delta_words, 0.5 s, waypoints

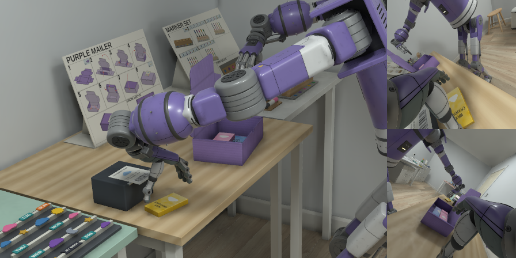R 158 616 2052, -16 92 -37, -35 -40 -84, 96, tips 16 -14 122, 21 108 123, 4 109 125, -12 109 120. L -100 715 1455, 2 100 2, -73 3 -69, 96, tips 15 21 118, 21 -115 119, 4 -115 120, -12 -115 117. Base. Camera 1548, -2 36 93, 100 5 0

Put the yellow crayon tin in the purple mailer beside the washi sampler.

R right 0t500500501i500500500m500500500r500499500 L left 4 down 43 away 2 tipnear 1 cw 1t500500500i500500499 B500500500
